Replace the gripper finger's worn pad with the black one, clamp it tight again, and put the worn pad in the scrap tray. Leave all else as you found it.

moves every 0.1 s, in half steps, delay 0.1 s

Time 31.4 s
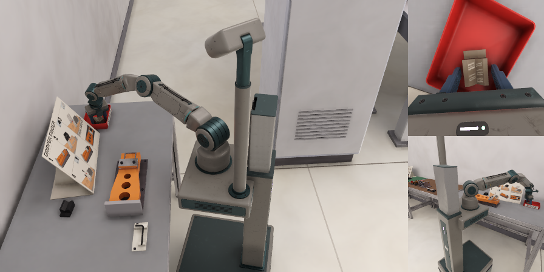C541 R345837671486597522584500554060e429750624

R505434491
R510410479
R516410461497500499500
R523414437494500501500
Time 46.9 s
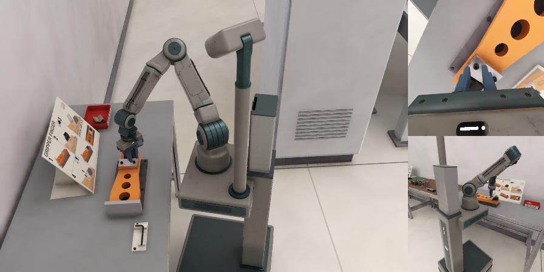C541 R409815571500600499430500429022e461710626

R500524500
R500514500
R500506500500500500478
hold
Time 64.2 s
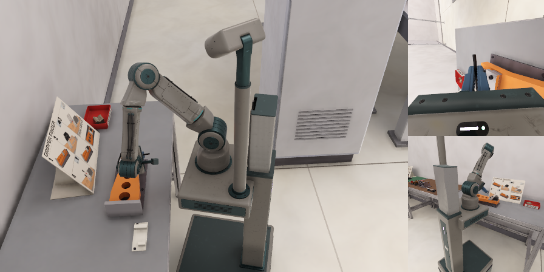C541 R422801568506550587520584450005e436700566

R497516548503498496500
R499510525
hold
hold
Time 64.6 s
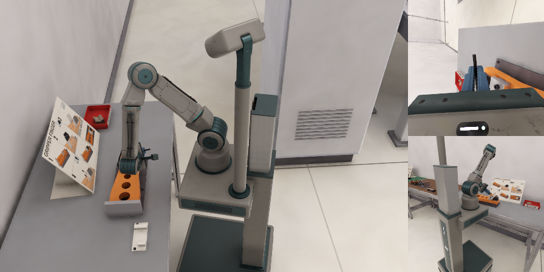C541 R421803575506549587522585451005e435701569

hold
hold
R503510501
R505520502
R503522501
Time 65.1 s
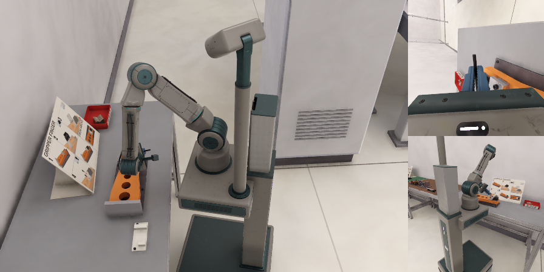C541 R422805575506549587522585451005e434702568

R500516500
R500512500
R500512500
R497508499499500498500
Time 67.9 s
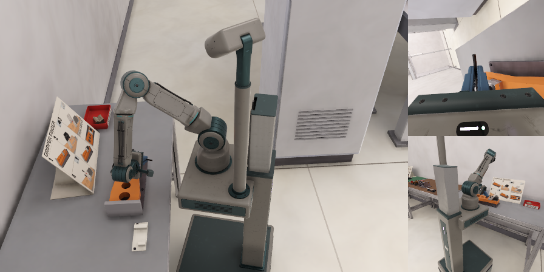C541 R423812569528549582484587453005e426710567

R496502482498532501500
R496502482499532503500
R494502483501532502500
R494502483499532503500
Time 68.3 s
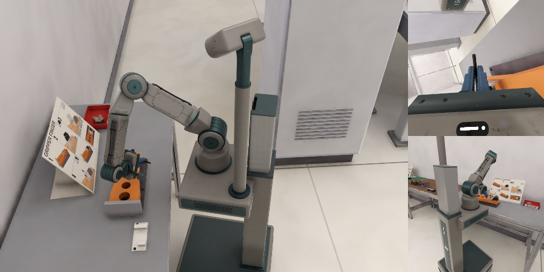C541 R423812566545549574475587458005e424713569

R491502482499532503500
R491502482499530503500
R493502486501520502500
hold
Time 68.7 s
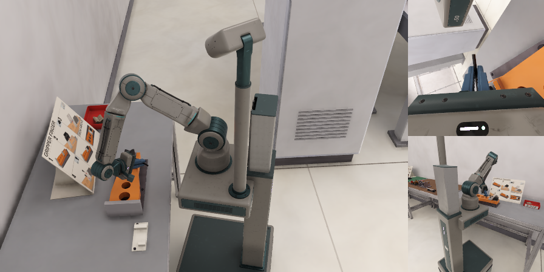C541 R422812564558549565468587463006e423715570

R496502493499504503500
hold
hold
R499502498499496503500
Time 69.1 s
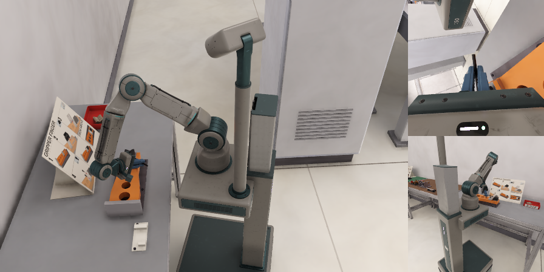C541 R422812564558549564467587463006e423715571

R504502503499488503500
R505502506501480502500
R507500510501476502500
R505492506500484500500
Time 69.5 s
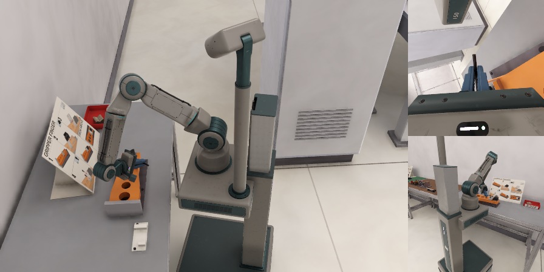C541 R422812565550550571471587459005e424713569

R502486504499492498500
R490478507496486496500
R478474513492472493500
R467476519490458489500
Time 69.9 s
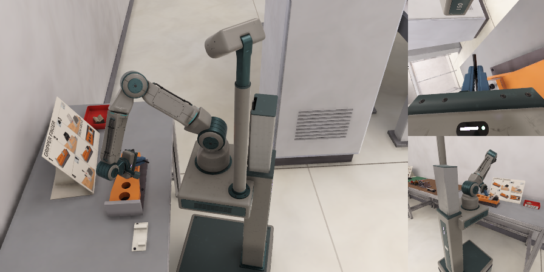C541 R420808567542551575479586453005e427709569

R460482522491450487500e514484511
R456488524495446485500
R459494525498448483500
R463498520503452483500
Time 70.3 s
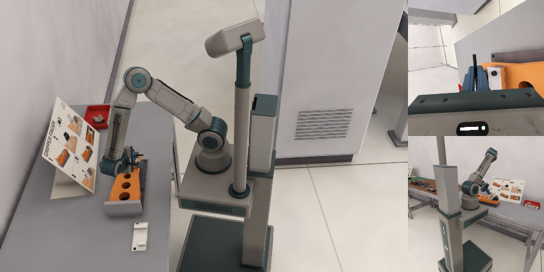C541 R412805572519552584506584447005e429707571

R468500516504460485500
R480500510505476491500
hold
hold
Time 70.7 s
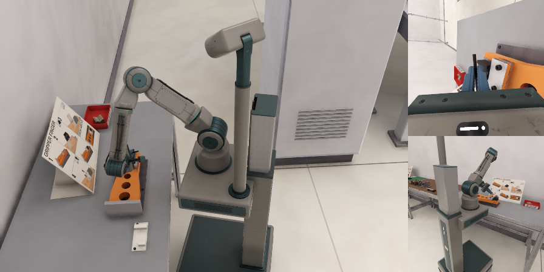C541 R408805574506548587522585451005e429707571

hold
R500502500501506497500
R502506499502512495500
R500510500
R500510500
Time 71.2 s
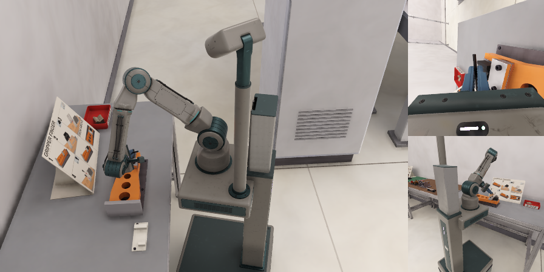C541 R408806574512548587522584451005e427709571

R501510502
R500512500
hold
R495508498
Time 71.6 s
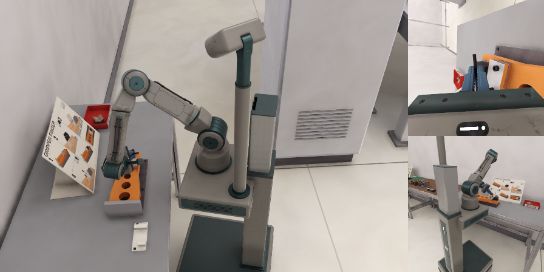C541 R408808574512547588521585452005e426710570

R493506499
R493506499
R495506503498500501500
R496508504498500505500
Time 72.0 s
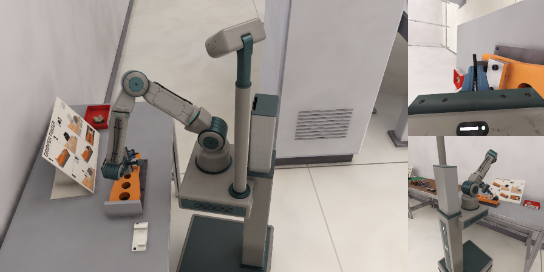C541 R408808574512547587521585452005e426711570

R498512505497500513500
R501516502496500520500
R503518501496500524500
R504518498498504523500
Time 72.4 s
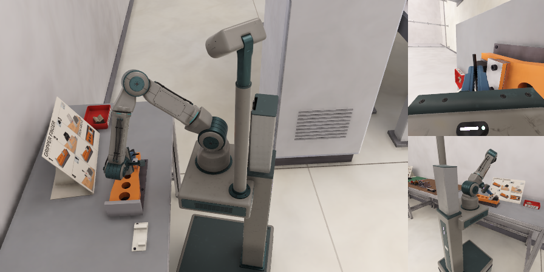C541 R409809574507549587512586451005e427709569

R503516496497506517500
R503512496496508511500
R502510495498512505500
R503508492498518501500e487516506
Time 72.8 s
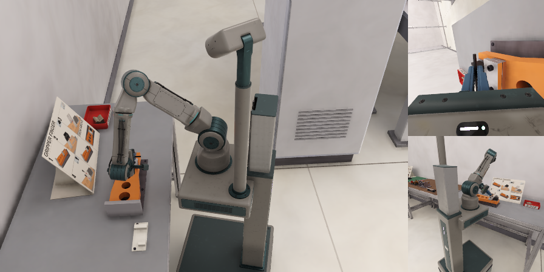C541 R410811573506550586499587450005e427710568

R502506490499520498500
R500504491497518499500
R500500491500518500500
R499500489500518500500
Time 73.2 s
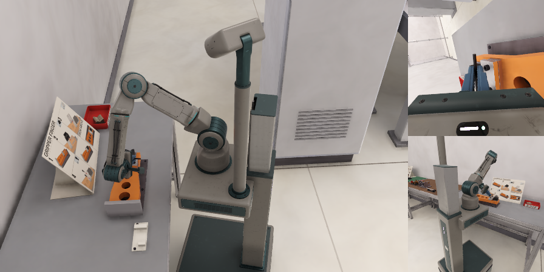C541 R410812571517550585493586450005e424712569

R500500487500522500500
R499500485498528501500
R498500483498534501500
R497500481500534500500
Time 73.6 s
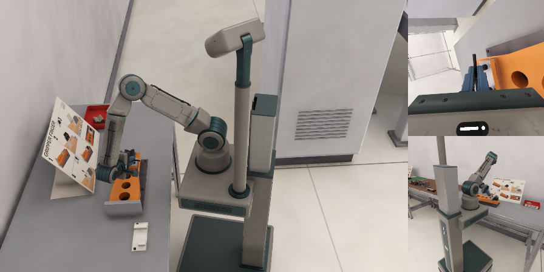C541 R410812569532550580485586452005e422715569

R497502481501534502500
R496502482501534502500
R493502481499534503500
R493502481499534503500
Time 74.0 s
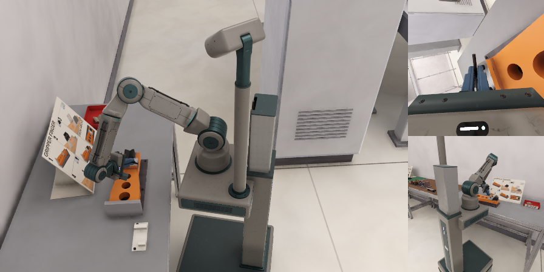C541 R409812566550549571474587458005e419719570

R491502482499534503500
R490502480501534502500
R488502479499534503500
R486502480499532503500
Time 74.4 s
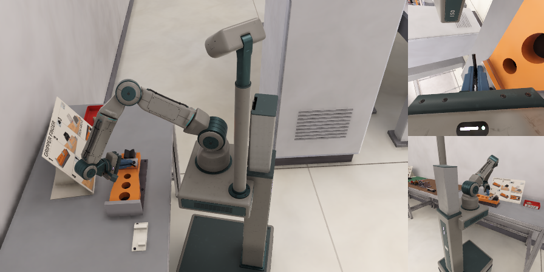C541 R407812563565549558466587464006e417723572

R488502486499522503500
R493504490
hold
hold
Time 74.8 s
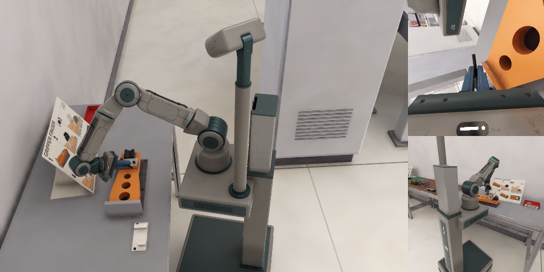C541 R406812562571549550462587468006e417724573

R498504496502498504500
R502504499502492504500
R506502504500484504500
R508500507499480503500
R507494505
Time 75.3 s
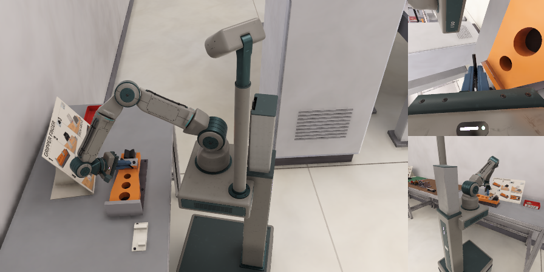C541 R407812562566550555463586465005e418722572

R504484500500494500500
R509466482499498503500
R513454462498500510500e525462492
R517464440494504528500
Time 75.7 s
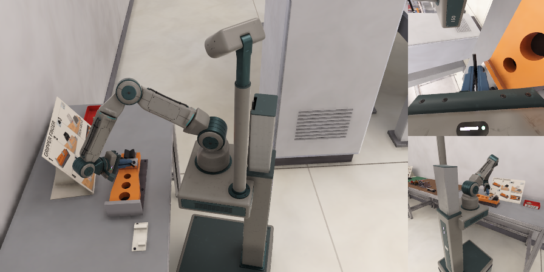C541 R408807560563552558463586464005e421717570

R519482426489508546500
R520498419485512556500
R517506418482514558500
R516510419479516557500
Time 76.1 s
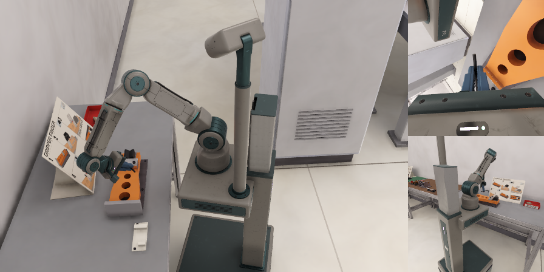C541 R412804545546573550436566461005e432703566

R516510419477516558500
R516508419477518556500
R514508420476518554500
R514506420473518554500
